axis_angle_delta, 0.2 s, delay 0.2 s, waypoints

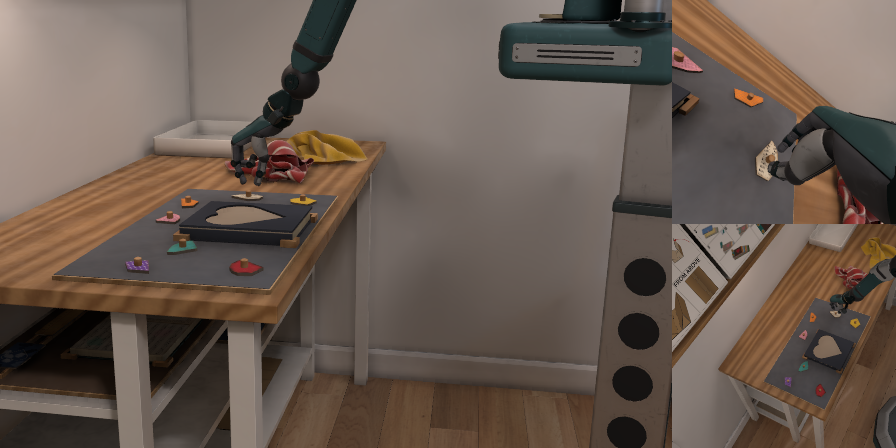R 695 1 853, 0 0 -100, 100 -2 0, 9, tips 15 30 124, 15 64 125, 6 44 74. Camera -166 1413 1207, 41 -87 -26, -90 -43 1

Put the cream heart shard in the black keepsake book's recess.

position: 0.4 0.0 -2.3; rotation: -0.54 -0.81 -0.22 0.4; gripper: 0.2; thumb: 0.0 0.5 0.0; index: 0.0 -0.6 0.0; middle: 0.0 0.0 0.0
